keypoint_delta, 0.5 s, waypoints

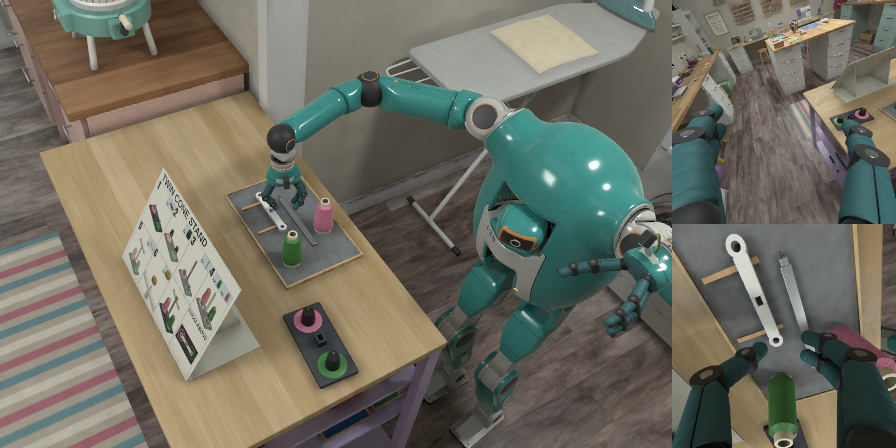R -43 1312 1218, 5 100 0, 96 -5 26, 36, tips 0 -27 145, 12 26 147, -12 26 146. L 501 893 647, -87 38 -32, -23 28 93, 126, tips 0 75 145, 12 -74 147, -12 -74 147. Base. Camera 2207, 6 75 66, 100 -7 0

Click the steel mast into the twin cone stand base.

R524538536489497481486503514t500501500i500499500m500501500 L500500500 B500500500
